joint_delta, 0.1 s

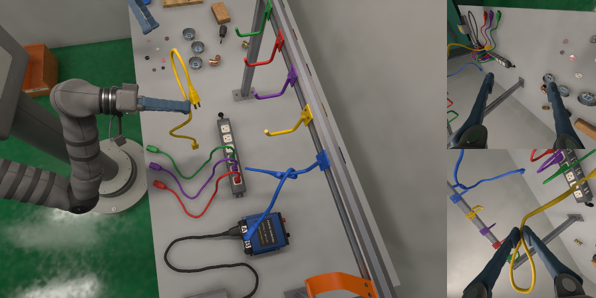R joints 39 14 -29 129 33 -112 0, 621 -128 346, 95 5 -30, -29 38 -88, 6. L joints 61 83 -60 126 -98 56 -148, 489 265 232, 44 -55 -71, 1 79 -61, 124. Camera 685 -451 910, 5 34 -94, 100 -6 3

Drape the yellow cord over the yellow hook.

R503506500501503505493494 L500500500500499501500500
